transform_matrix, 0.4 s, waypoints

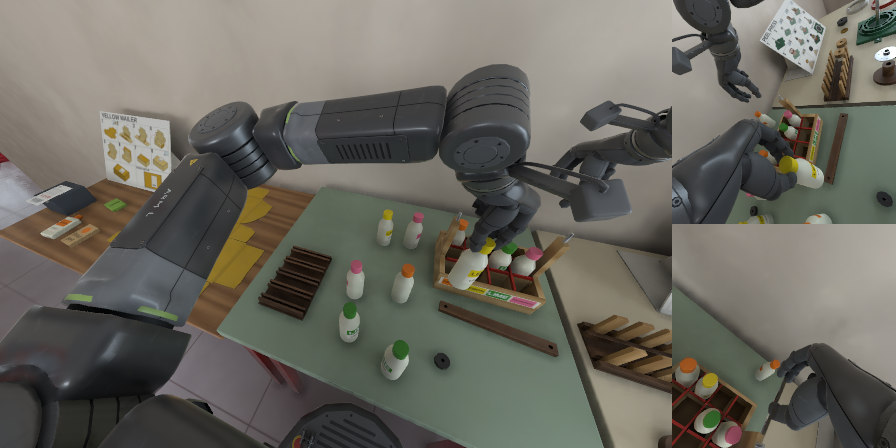R 604 -260 237, 0 0 -100, 100 8 0, 36, tips 15 22 125, 23 72 126, 6 72 126, -10 40 66, -21 39 60. L 410 -107 238, -1 1 -100, -68 73 1, 17, tips 15 -30 125, 24 -63 126, 6 -62 125, -10 -43 56, -22 -42 51. Base. Camera 102 28 514, 67 27 -69, 35 -94 -2
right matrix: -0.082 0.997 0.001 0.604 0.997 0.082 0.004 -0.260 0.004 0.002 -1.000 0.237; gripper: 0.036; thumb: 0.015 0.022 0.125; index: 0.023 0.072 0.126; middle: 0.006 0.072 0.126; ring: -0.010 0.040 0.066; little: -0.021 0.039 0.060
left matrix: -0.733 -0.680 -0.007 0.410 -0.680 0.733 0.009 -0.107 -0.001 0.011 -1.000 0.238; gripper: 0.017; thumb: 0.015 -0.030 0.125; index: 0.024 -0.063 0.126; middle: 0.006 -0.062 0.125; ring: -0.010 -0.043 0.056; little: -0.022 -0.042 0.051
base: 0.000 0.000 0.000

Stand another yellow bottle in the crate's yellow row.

right matrix: -0.082 0.997 0.001 0.604 0.997 0.082 0.003 -0.260 0.003 0.001 -1.000 0.237; thumb: 0.015 0.021 0.125; index: 0.023 0.073 0.126
left matrix: -0.505 -0.863 0.003 0.487 -0.863 0.505 0.004 -0.164 -0.005 0.000 -1.000 0.210; gripper: 0.002; thumb: 0.017 -0.044 0.121; index: 0.023 -0.053 0.123; middle: 0.006 -0.058 0.123; little: -0.021 -0.041 0.052
